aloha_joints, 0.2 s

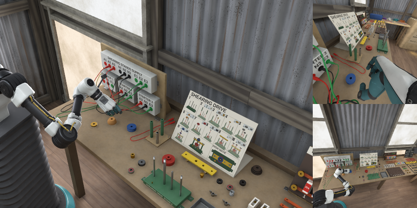R joints -7 49 123 3 -110 131, 364 -514 163, 45 -16 -88, -35 -94 -1, 28, tips 16 17 107, 16 77 107, 6 44 74, -10 40 66, -21 39 60. Torso joints 397. Base. Camera -839 -1348 1271, 72 35 -59, 44 -90 0
[-0.115, 0.858, 2.149, 0.055, -1.912, 2.289, 0.29, 0.016, 0.017, 0.107, 0.016, 0.077, 0.107, 0.006, 0.044, 0.074, -0.010, 0.040, 0.066, -0.021, 0.039, 0.060, 0.397, 0.000, 0.000, 0.000]

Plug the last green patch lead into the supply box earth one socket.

[-0.100, 0.832, 2.157, 0.027, -1.930, 2.264, 0.29, 0.016, 0.018, 0.107, 0.016, 0.077, 0.107, 0.006, 0.043, 0.074, -0.010, 0.040, 0.066, -0.021, 0.039, 0.060, 0.397, 0.006, 0.033, 0.015]
